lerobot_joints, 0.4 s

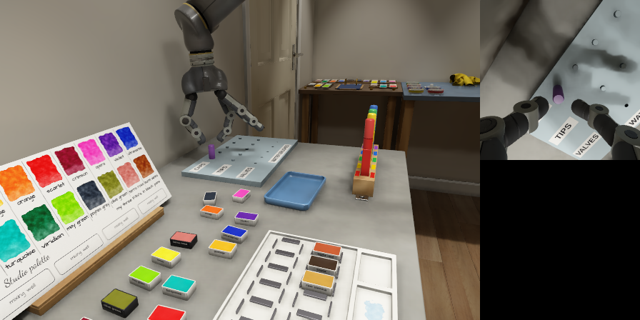R joints -52 72 -32 52 11 77 109, 633 438 79, -2 -5 -100, -29 -96 5, 28, tips 0 -27 176, 30 122 160, 0 25 178, -30 125 157. Torso joints 829. Base. Camera -135 738 302, 84 -42 -34, -46 -89 -4
{"j1.pos": -51.8, "j2.pos": 72.2, "j3.pos": -32.4, "j4.pos": 52.2, "j5.pos": 10.7, "j6.pos": 77.2, "j7.pos": 109.4, "grip.pos": 18, "thumb_x.pos": 0.0, "thumb_y.pos": -26.5, "thumb_z.pos": 176.1, "index_x.pos": 30.3, "index_y.pos": 121.8, "index_z.pos": 159.6, "middle_x.pos": 0.0, "middle_y.pos": 24.8, "middle_z.pos": 178.3, "ring_x.pos": -30.3, "ring_y.pos": 124.6, "ring_z.pos": 156.9, "t1.pos": 829.1, "forward.pos": 0.0, "left.pos": 0.0, "turn_left.pos": 0.0}

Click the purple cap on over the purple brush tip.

{"j1.pos": -51.3, "j2.pos": 74.5, "j3.pos": -31.9, "j4.pos": 51.1, "j5.pos": 11.8, "j6.pos": 75.4, "j7.pos": 110.2, "grip.pos": 9, "thumb_x.pos": 0.0, "thumb_y.pos": -21.5, "thumb_z.pos": 175.1, "index_x.pos": 30.3, "index_y.pos": 124.3, "index_z.pos": 157.1, "middle_x.pos": 0.0, "middle_y.pos": 17.8, "middle_z.pos": 176.9, "ring_x.pos": -30.3, "ring_y.pos": 124.3, "ring_z.pos": 157.2, "t1.pos": 829.2, "forward.pos": 0.0, "left.pos": 0.0, "turn_left.pos": 0.0}
